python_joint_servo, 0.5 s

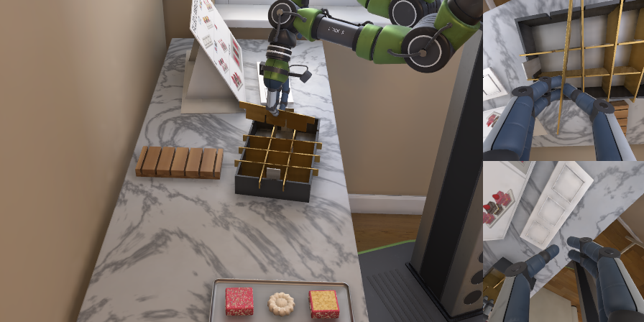R joints 64 -12 120 41 -103 103, 278 -458 1021, 0 0 -100, -91 -42 0, 12, tips 0 -15 145, 12 14 146, -12 14 146. L joints -50 22 71 -34 -98 -83, 448 -146 967, -6 -8 -99, 64 76 -10, 0, tips 0 5 144, 12 -8 146, -12 -8 146. Torso joints 806. Base. Camera 909 1014 1725, -24 -77 -59, -95 30 0
right.servo_j([1.111, -0.208, 2.097, 0.724, -1.795, 1.801])
right.gripper.move(0.012)
right.move_thumb(0.000, -0.015, 0.145)
right.move_index(0.012, 0.014, 0.146)
right.move_middle(-0.012, 0.014, 0.146)
left.servo_j([-0.875, 0.392, 1.234, -0.591, -1.706, -1.454])
left.gripper.move(0.000)
left.move_thumb(0.000, 0.005, 0.144)
left.move_index(0.012, -0.008, 0.146)
left.move_middle(-0.012, -0.008, 0.146)
torso.move(0.806)
base.move(0.000, 0.000, 0.000)

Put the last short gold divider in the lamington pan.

right.servo_j([1.110, -0.208, 2.097, 0.724, -1.794, 1.802])
right.move_index(0.012, 0.013, 0.146)
right.move_middle(-0.012, 0.013, 0.146)
left.servo_j([-0.913, 0.385, 1.225, -0.545, -1.825, -1.246])
left.gripper.move(0.001)
left.move_thumb(0.000, -0.022, 0.126)
left.move_index(0.012, 0.015, 0.133)
left.move_middle(-0.012, 0.016, 0.133)
